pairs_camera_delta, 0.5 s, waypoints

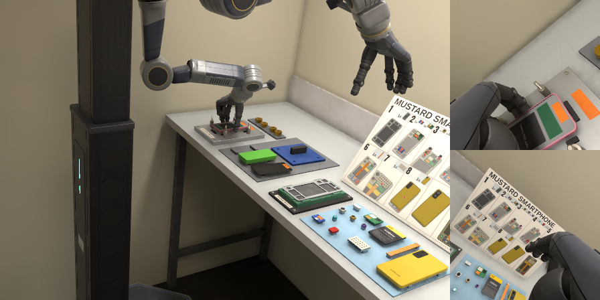R 327 -135 1082, -10 90 42, 85 -14 51, 96, tips 15 -12 123, 21 106 124, 4 106 125, -13 107 122, -28 104 102. L 19 -90 1737, -10 90 43, 50 42 -76, 54, tips 15 -12 125, 24 -81 126, 7 -81 126, -10 -43 56, -22 -42 51. Base. Camera 679, 10 -90 -42

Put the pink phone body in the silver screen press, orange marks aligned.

R: position x=+0 y=+0 z=+0 | L: position x=-1 y=+6 z=+2 grip=-14 thumb thumb_x=+1 thumb_y=-18 thumb_z=-2 index index_x=-1 index_y=+9 index_z=-1 middle middle_x=+0 middle_y=+9 middle_z=-2 ring ring_x=+0 ring_y=+0 ring_z=+0 little little_x=+1 little_y=+0 little_z=+0 | base forward=+0 left=+0 turn_left=+0.0
